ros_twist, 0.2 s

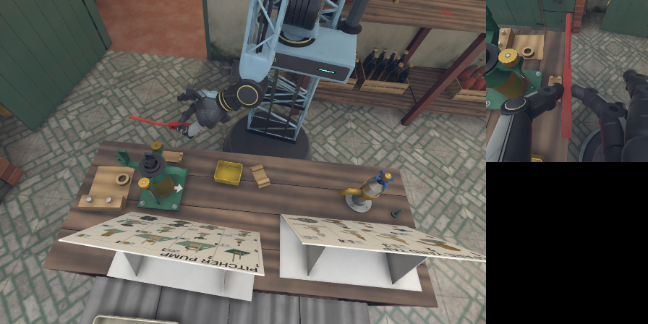R 521 -272 160, 14 -75 -65, -98 -19 0, 7, tips 0 -16 175, 30 96 176, 0 14 178, -30 95 176. Base. Camera 964 27 780, -50 -10 -86, -27 96 5

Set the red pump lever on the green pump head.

twist: {linear: {x: 0.082, y: -0.011, z: 0.142}, angular: {x: -0.01, y: 0.01, z: -0.01}}
gripper: {position: 0.000}
thumb: {thumb_x: 0.000, thumb_y: 0.000, thumb_z: 0.000}
index: {index_x: 0.000, index_y: 0.000, index_z: 0.000}
middle: {middle_x: 0.000, middle_y: 0.000, middle_z: 0.000}
ring: {ring_x: 0.000, ring_y: 0.000, ring_z: 0.000}
cmd_vel: {linear: {x: 0.000, y: 0.000}, angular: {z: 0.00}}
